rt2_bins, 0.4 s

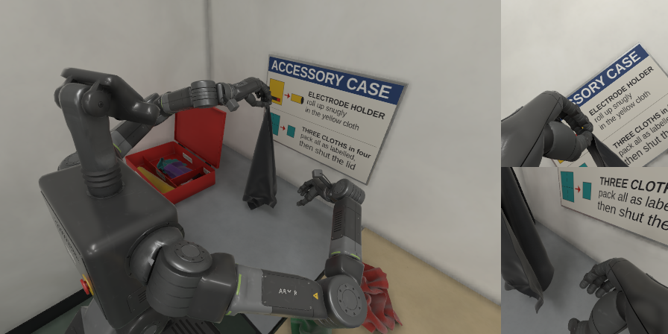R 569 -169 976, -21 55 -81, 89 45 7, 47, tips 15 16 124, 21 78 126, 4 77 125, -13 78 122, -28 80 110. L 542 11 1291, 72 -17 -67, -65 16 -74, 0, tips 15 -46 121, 21 -56 125, 4 -56 124, -13 -53 122, -27 -55 109. Base. Camera -92 -469 1559, 64 54 -55, 67 -74 5

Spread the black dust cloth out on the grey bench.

0 150 142 120 156 155 131 134 128 129 128 128 128 128 128 128 128 128 128 128 128 128 128 128 128 128 128 128 128 255 128 128 128 128 128 128 128 128 128 128 128 128 128 128 128 128 128 128
